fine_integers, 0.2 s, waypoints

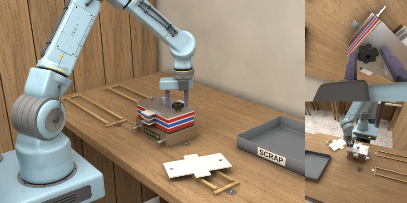R 537 -29 137, 0 -1 -100, -77 64 -1, 47. Base. Camera -273 -1059 634, 52 78 -35, 82 -57 -5
53732,-2911,13746,13311,-28446,135,4716,0,0,0

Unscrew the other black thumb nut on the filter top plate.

53037,-3159,13757,8542,-30236,154,4716,0,-2,0
